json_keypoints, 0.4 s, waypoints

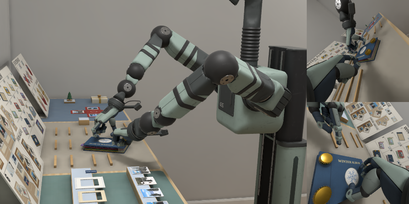R 559 -92 34, 1 0 -100, 92 40 1, 31, tips 13 10 91, 13 70 91, 5 37 62, -8 34 55. L 522 53 30, 19 -31 -93, -48 80 -36, 0, tips 27 -66 80, 24 -93 102, 5 -34 54, -8 -32 49. Base. Camera 728 1394 469, -22 -96 -19, -97 22 3
{"right": {"points": [558.2, -92.6, 154.1, 535.9, -102.6, 33.9, 582.4, -82.3, 34.3], "thumb": [13.1, 9.8, 90.9], "index": [12.8, 69.7, 91.1], "middle": [5.4, 36.5, 62.0], "ring": [-8.4, 34.1, 55.3]}, "left": {"points": [499.6, 90.0, 142.1, 517.6, 61.3, 26.5, 527.2, 45.4, 33.7], "thumb": [27.5, -65.8, 79.5], "index": [23.8, -92.7, 101.9], "middle": [4.7, -33.9, 54.0], "ring": [-8.0, -31.6, 49.3]}, "base": [0.0, 0.0, 0.000]}

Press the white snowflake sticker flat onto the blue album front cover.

{"right": {"points": [557.8, -92.0, 150.2, 535.4, -102.1, 30.0, 582.1, -81.7, 30.4], "thumb": [13.0, 9.6, 90.8], "index": [12.8, 69.7, 91.0], "middle": [5.4, 36.5, 62.1], "ring": [-8.4, 34.0, 54.7]}, "left": {"points": [500.0, 89.3, 142.2, 518.0, 60.6, 26.6, 527.6, 44.6, 33.8], "thumb": [27.9, -65.8, 80.1], "index": [24.1, -92.2, 101.7], "middle": [4.6, -33.5, 54.1], "ring": [-7.9, -31.6, 50.0]}}
